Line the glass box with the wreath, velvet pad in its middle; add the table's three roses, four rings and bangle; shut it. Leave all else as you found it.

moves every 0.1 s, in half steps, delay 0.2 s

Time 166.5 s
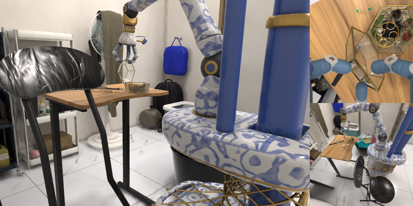C512 R464511546485598510495509401035t500474632i522512632m478513632e530432481

R537510475515500524500t500497500i502501500m498501500
R534516477515500524500t500494501i504503501m496502501
R534518477515500524500t500497501i504503502m495503502
R532520479512500520500t500496503i505503504m495503504
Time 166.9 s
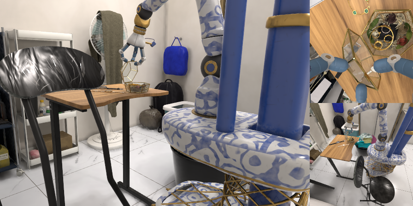C512 R471512542469593520493519402043t500469633i525514632m475514632e544427471

R532522479512500518500t500499501i502501502m498502502
R528522481510500516500t500497505i504502505m496502505
R526522483510500516500t500499502i502501502m498501502
R522522488508500512500t500495506i504502506m496502506
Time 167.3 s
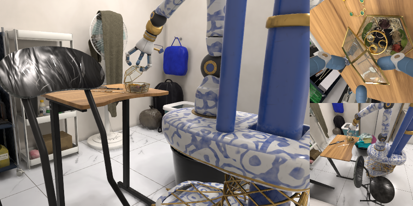C512 R477516537455585528490527404053t500465635i530517636m470517636e553426464

R518522490506502508500t500499501i501500501m499500501
R514518492504502506500t500495505i504502505m496502505e522500508
R510520494504500506500m497502504e532502521
R508520494502498506500i502501504e533504531
